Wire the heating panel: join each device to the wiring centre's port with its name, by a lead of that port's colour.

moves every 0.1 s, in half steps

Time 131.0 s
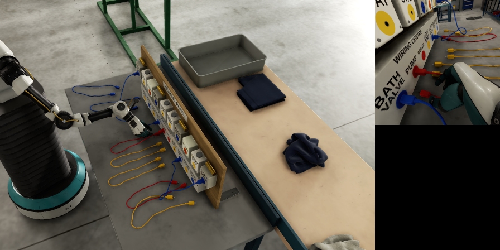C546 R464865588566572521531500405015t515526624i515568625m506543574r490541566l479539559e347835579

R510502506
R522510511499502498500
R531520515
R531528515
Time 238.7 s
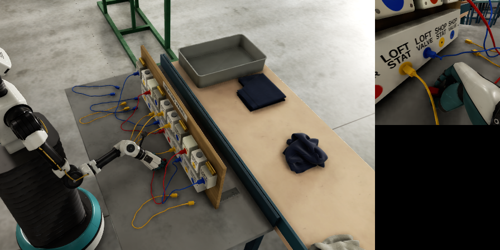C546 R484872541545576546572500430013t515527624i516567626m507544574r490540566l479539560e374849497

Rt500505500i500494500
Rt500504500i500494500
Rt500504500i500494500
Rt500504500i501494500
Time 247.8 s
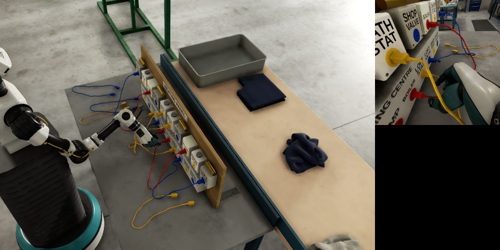C546 R476850558560576525539500408017t516524624i515569625m506543574r490540566l478539559e374846533

R497418436
R507404450499494503500
R506392474t500501500
R496392497500498500500
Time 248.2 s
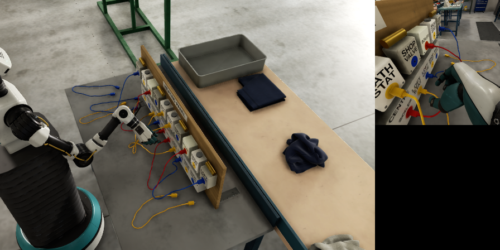C546 R477832549558577528543500410015t515525624i515569625m506543574r490540566l478539559e381844526

R483412523
R473438542499498498500
R471466550
R476484543500498500500
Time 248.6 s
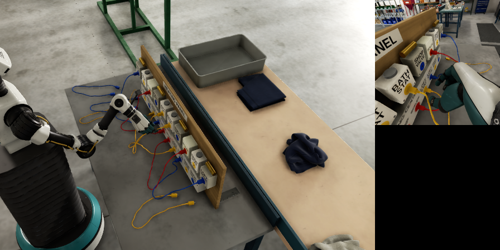C546 R472821557558577528544500410015t515526624i515569625m506543574r490540566l478539559e383840537

R484496525
hold
hold
hold
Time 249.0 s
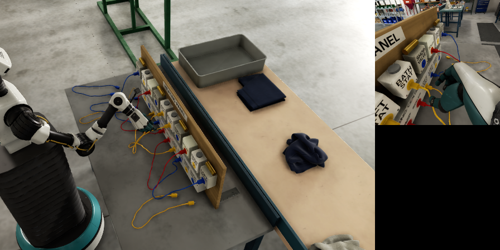C546 R471822559557577528544500410015t515526624i515569625m506543574r490540566l478539559e381839540

hold
R496496502 B499498500
B497490500
B495480501
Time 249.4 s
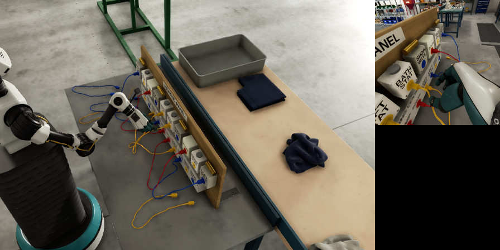C546 R471821558558577528544500410015t515526624i515569625m506543574r490540566l478539559e382839539

B492470501
B490463501
B488459501
B488458501
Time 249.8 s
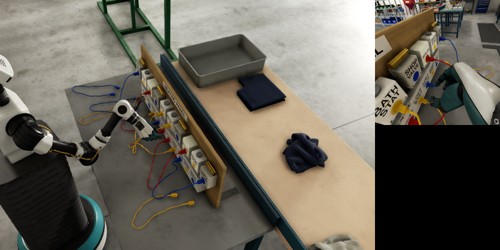C546 R479822543557577529544500410015t515526624i515569625m506543574r490540566l478539559e388840525

B489462501
B491468500
B493477500
B496487500
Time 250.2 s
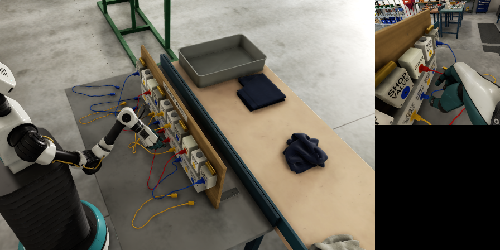C546 R485822531557577529544500410015t515526624i515569625m506543574r490540566l478539559e394839513

hold
hold
hold
hold
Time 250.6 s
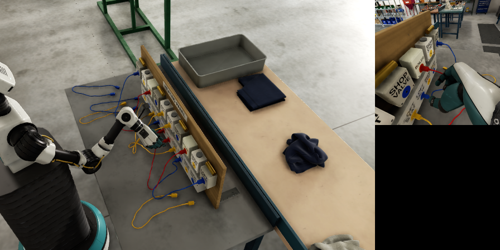C546 R484821532557577529544500410015t515526624i515569625m506543574r490540566l478539559e394839513

hold
hold
hold
hold
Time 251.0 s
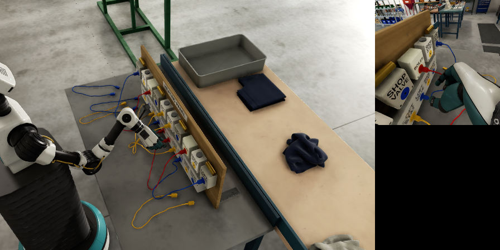C546 R485822531557577529544500410015t515526624i515569625m506543574r490540566l478539559e395839512

hold
R505496484
R515496464500502500500
R525496443500504500500
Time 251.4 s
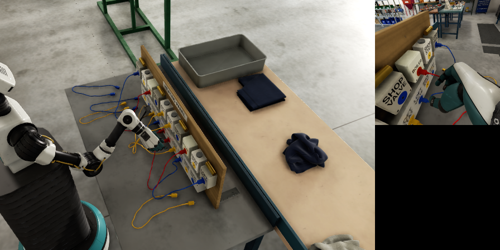C546 R487821527558577528544500410015t515526624i515568625m506543574r490540566l478539559e397840509

R532496430500506500500
R538500415499508498500
R540510412499508498500
R535538423500512500500
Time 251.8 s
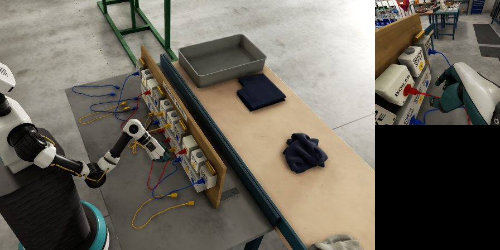C546 R495823511559577525539500408015t515526624i515569625m506543574r490540566l478539559e404839493

R527566442500516500500
R517588461500518500500
R513596470499520498500
R518594463500520500500
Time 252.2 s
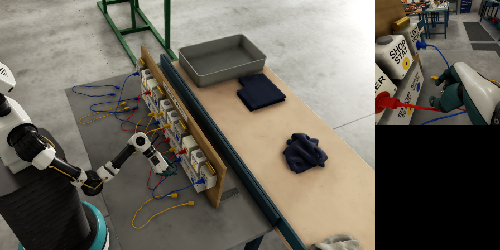C546 R500841502562577518527500404015t515526624i515568625m506543574r490540566l478539559e402842484

R526586447500520500500
R531574433500518500500
R535568426499516498500
R538564424500518500500
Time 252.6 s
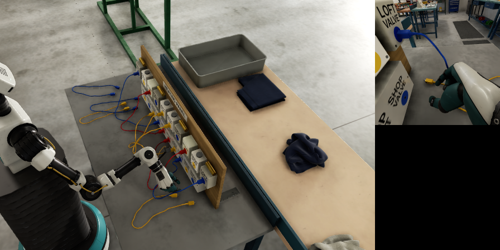C546 R507857489564577510515500401015t515526624i515568625m506543574r490540566l478539559e402842477

R537556430500522500500
R534538449500524500500
R526520472499524498500
R518502490499520498500
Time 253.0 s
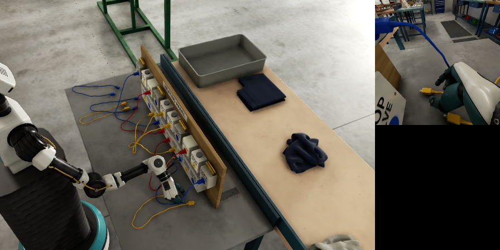C546 R514865479564576499499500400015t515526624i515568625m506543574r490540566l478539559e407838479

R510498497500514500500
hold
hold
hold
hold
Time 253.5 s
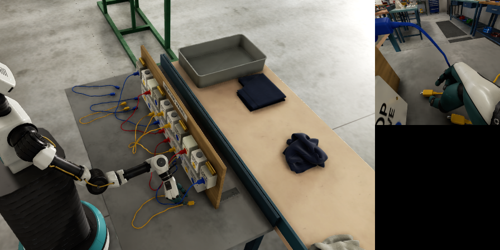C546 R515865479564577497495500400015t515526624i515568625m506543574r490540566l478539559e409836482

hold
R498496501500496500500
R499494498500490500500
R500494491500482500500
R500496488500476500500
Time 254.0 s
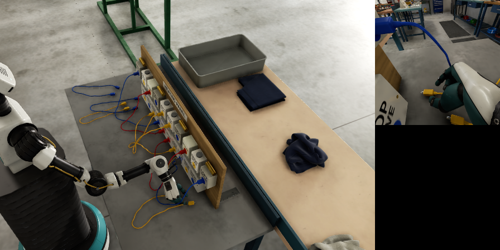C546 R515865479564577501501500400015t515526624i515568625m506543574r490540566l478539559e408837479

R505502488500472500500
R511508491499472498500
R519520497499482498500
R520530503500492500500
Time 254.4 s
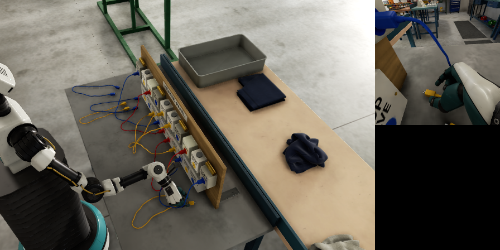C546 R518867477563577511518499402015t515526624i515568625m506543574r490540566l478539559e406838472

R515528506
R506516503
R500506500
Rm500501501
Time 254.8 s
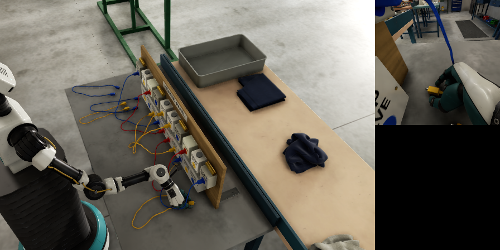C546 R520872478563577512519500402015t515526624i515568625m506543574r490540566l478539559e407837475

hold
Rt500504500i500495500
R498496501
Rt500504500i501495500
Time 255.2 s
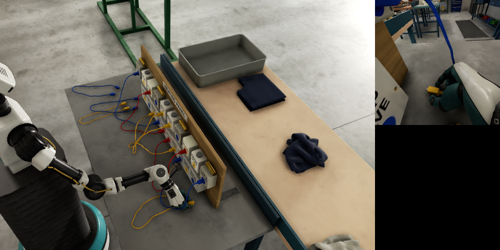C546 R520872478563577512519500402011t515528624i515565625m507544575r490540566l478539559e407837475

Rt500504500i501495500
Rt500504500i501495500
Rt499504500i500495500
Rt499504500i500495500
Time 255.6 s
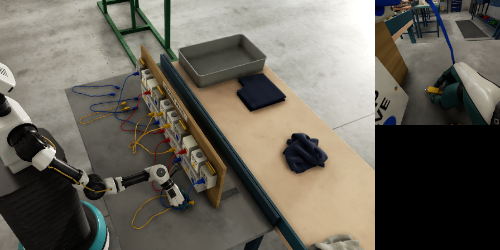C546 R520872478563577512519500402005t516532625i516560626m506544575r490540566l478539559e407837476

Rt500508498i501492498m500500499
Rt501517494i503482493m500500497r500500497l501500497
Rt502525490i504475489
Rt501518494i503483493m500500497r500500497
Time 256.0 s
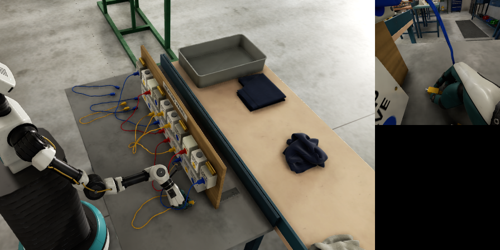C546 R520872478563577512519500402002t515534624i517558626m507544572r490540563l479539557e407837476

Rt501511497i501489496m500500497r500500497l501501497
Rt501511497m500500497
Rm500500497r500500497
Rm500500497r500501497l500500498
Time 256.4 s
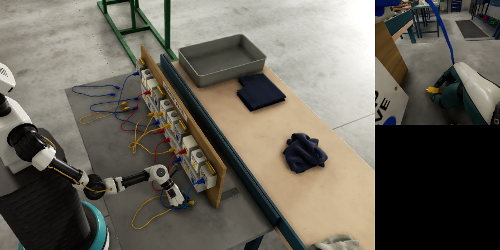C546 R520872478563577512519500402003t515533624i516559626m507544568r490540559l479540554e407837476

hold
R496486500502496499500m500500497r500501497l500500498
R492472502502492499500
R488452507502486499500m500500497r500501498l500501499
R482436517500480500500
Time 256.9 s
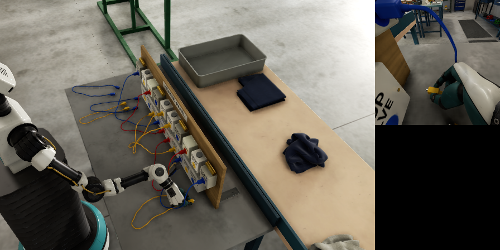C546 R519868478562577516523501403003t515533624i516559626m507544565r490541557l479540552e406837471

R478424526499476498500
R474424532500474500500m500501499r499501499l500501499
R474426535500476500500t501513496i502487496
R474426535500478500500t501515496i502485495
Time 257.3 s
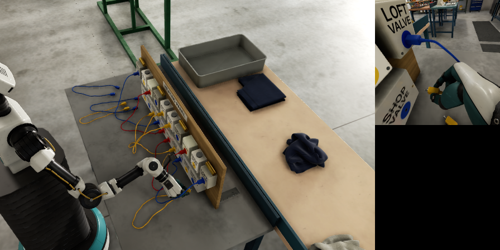C546 R515854484559576525539500408004t515533624i516559626m507545563r490542556l478542551e405837463

R475424534500482500500t501512497i501488496r500501500
R476424531500488500500
R479420528i502488496
R481418524500502500500
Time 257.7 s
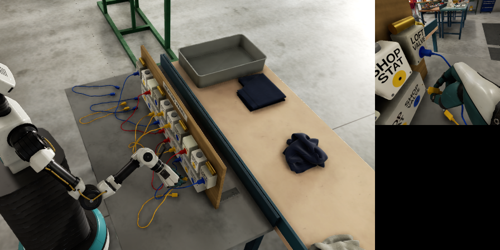C546 R510839491557576531547500412004t514533625i516559626m507545563r490543556l478542551e406835461

R488422525500508500500
R498434526500512500500
R509456525500514500500
R516478521500512500500
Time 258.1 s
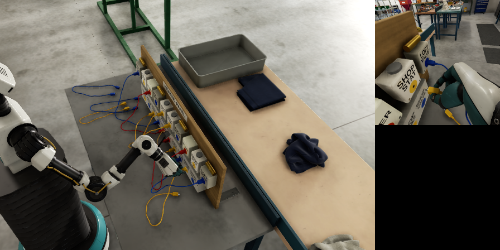C546 R510827495559576527541500409004t514533625i516559626m507545563r490543556l478542551e411833472

R515494515500508500500
R508498507500504500500
hold
hold
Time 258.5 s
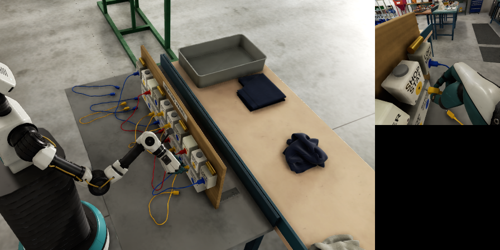C546 R513826497560577524537500407004t514533625i516559626m507545563r490543556l478542551e412832478

R496496500
hold
hold
hold
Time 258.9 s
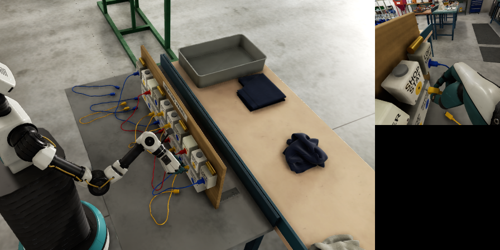C546 R512826497560576524537500407004t514533625i516559626m507545563r490543556l478542551e412832478

hold
hold
hold
hold
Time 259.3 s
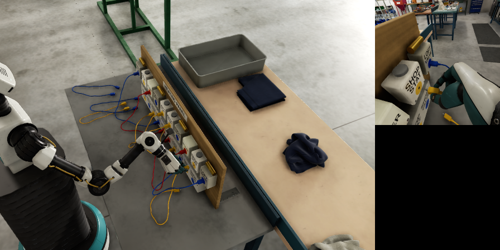C546 R512827497560576524538500407004t514533625i516559626m507545563r490543556l478542551e412832478

hold
R501496502499504503500
R506494506498508505500
R508494510497510506500
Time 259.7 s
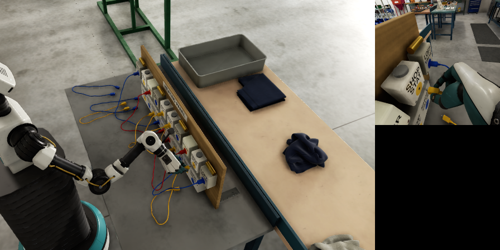C546 R513826497559578523535501406004t514533625i516559626m507545563r490543556l478542551e413831481

R508494510497510506500
R508494507
R508494507
R507496505500502500500
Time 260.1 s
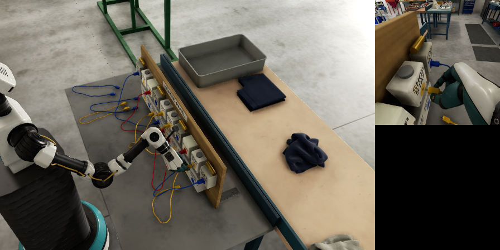C546 R515826499557580519531500405004t514533625i516559626m507545563r490543556l478542551e415829486

R506496506
R506496506500506500500
R504498507500510500500
R504496507
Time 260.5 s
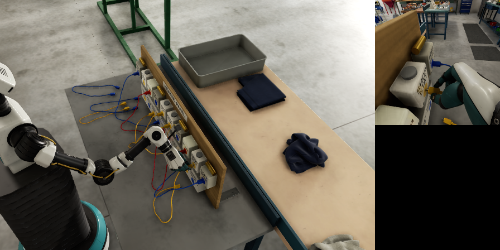C546 R517826500558580517527500404004t514533625i516559626m507545563r490543556l478542551e416827490

Rt503514496i502485495
Rt504516495i503483494
R499498503t504519494i503481493
Rt505521492i504479491
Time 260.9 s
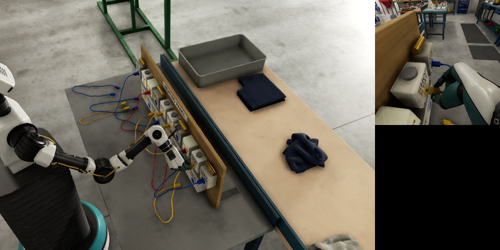C546 R517826500558580516526500403003t513534624i516559626m507545563r490543556l478542551e417827491

Rt505523492i505477490
Rt505523491i505475489
hold
Ri505476490
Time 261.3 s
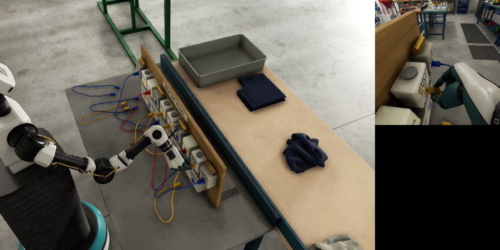C546 R517826500558580516526500403002t513534624i516558626m507545563r490543556l478542551e416827491

hold
hold
hold
hold
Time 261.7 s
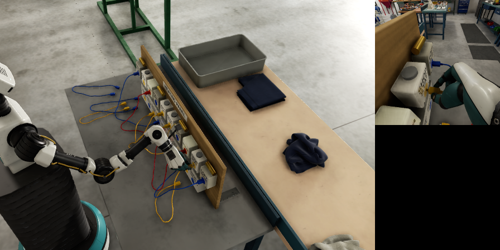C546 R517826500558580516526500403002t513535624i516559626m507545563r490543556l478542551e416827491

hold
hold
R504498507500504500500t507532486i507467483
R508498510500508500500t507534484i508465481
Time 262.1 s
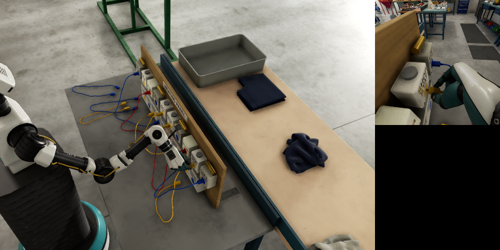C546 R517826500558580515525500403002t513535624i516559626m507545563r490543556l478542551e417826492

R512498514499510498500i508464480
R516502516499510498500t508534483
R518500515
R519502517502502499500i508464480
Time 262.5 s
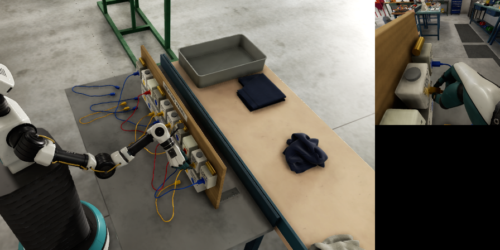C546 R519826501559580510518499402001t512536624i516559626m507545563r490543556l478542551e418823496

hold
R510502515t511531485
hold
hold
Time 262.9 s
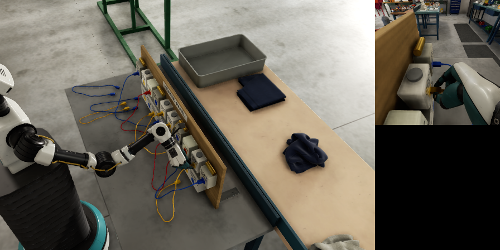C546 R519826501559580510517499402000t510538623i515560626m507545563r490543556l478542551e418823497

hold
R504500507t510523491i506471487
R499498503t504508498i502489497
R499498498500496500500t500499500i500501500
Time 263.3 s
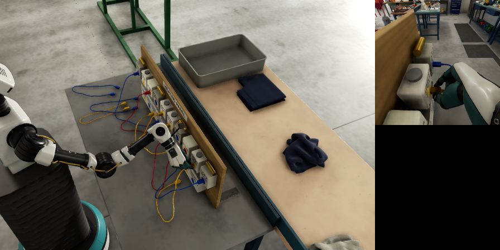C546 R519826501560580511518500402002t510537623i515561626m507545563r490543556l478542551e418823497

R501498497500494500500t500497500i500503500
R500498496500492500500t500495500i499504500
R494496494500490500500t503490501i499508499m500498503r500498504l500498504
R488492491500488500500t504491501i499506499m500499504r500499503l500499503
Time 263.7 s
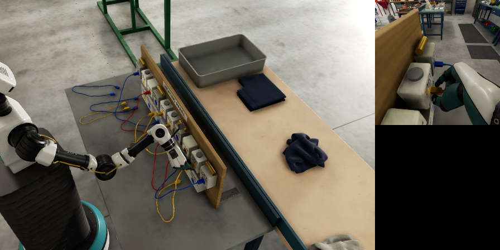C546 R520826501559580514524500403012t511529624i515568626m507544564r490542558l478540553e418824494

R480490488502488499500t504494501i500502499m500499507r500498507l501498506
R472486486501488497500t503498500m500500504r500500504
R461484483501488497500r500500504l500500503
R445480478502484495500m499500502r500500502l500500502
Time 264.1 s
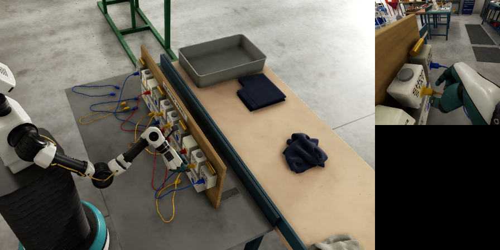C546 R514824498558579520532500405016t515526624i515569625m507544569r490541563l478539557e415829486

R430478481503482494500r500500502
R424488512502484495500m500500502
R433508544501490497500m500500502r500499501l501500501
R456548552500494500500m500500502r500499501
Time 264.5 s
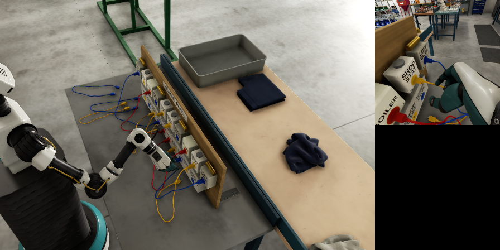C546 R500824501559576526541500409015t515526624i515569625m506543572r490541565l479539559e409836477

R478582535500496500500m500500502
R492602514m500500502r500500501
R495606503
R492604502500498500500
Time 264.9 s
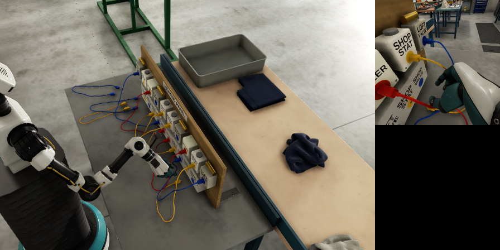C546 R499844504558577527542500409015t515526624i515569625m506543574r490540566l479539559e400843477

R492602507500496500500
R496588509
R500572509500498500500
R504548507500498500500
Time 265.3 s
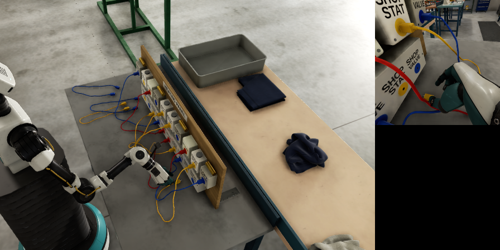C546 R499861506558577528544500410015t515526624i515569625m506543574r490540566l479539559e393847477

R503534505
R501514502
R498504501t500500501
hold
hold
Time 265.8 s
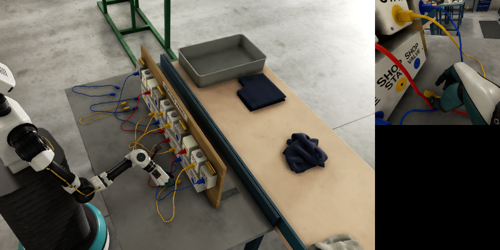C546 R499865506557577528544500410015t515526625i515569625m506543574r490540566l479539559e392848477

R498496501
R502500504500498500500
R508508507
R512520509t499500499
R513528511
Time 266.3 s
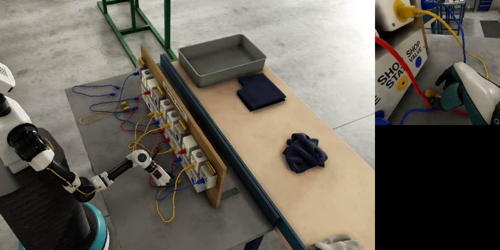C546 R501867507557577529545500411015t515526625i515569625m506543574r490540566l479539559e392848479

R511528508
R507518505
R501508502
R498500501
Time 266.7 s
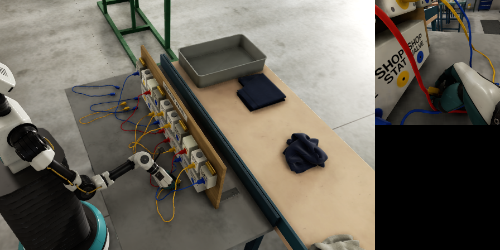C546 R503872508557577529545500411015t515526624i515569625m506543574r490540566l479539559e393847481

hold
Rt500504500i500495500
hold
Ri500495500
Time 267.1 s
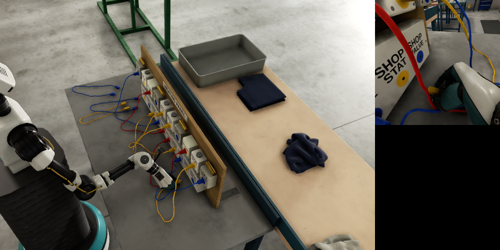C546 R503872508557577529545500411010t515529624i515565626m506543574r490540566l479539559e393847481

Rt500503500i501494500
Rt500503500
Rt500503500i501494500
Rt500503500i500494500
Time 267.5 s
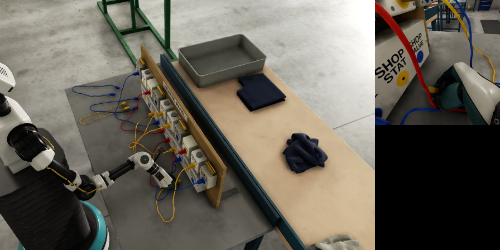C546 R503872508557577529545500411005t515531624i516560626m506543574r490540566l479539559e393847481

Rt500504499i500495498
Rt501514496i502485495m500500498r500500498l500500498
Rt502523492i504478490m500500497r500500497
Rt502524491i504476490m500500497r500500497l501500497
